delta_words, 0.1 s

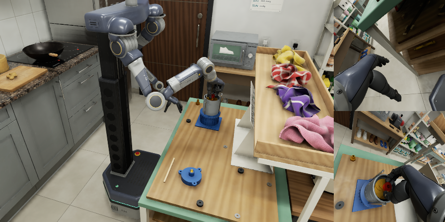R 268 651 1216, 0 100 -1, 73 0 69, 25, tips 14 27 124, 25 67 125, 7 68 126, -10 40 61, -21 40 54. L 63 986 1573, 0 100 0, -100 0 1, 96, tips 15 12 123, 21 -106 124, 4 -106 125, -13 -107 122, -28 -104 102. Base. Camera 1655, 1 53 85, 100 -2 0

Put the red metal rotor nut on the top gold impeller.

R near 1 ccw 26 open 3t500498500i500501500m500501500r500500501l500500501 L right 0
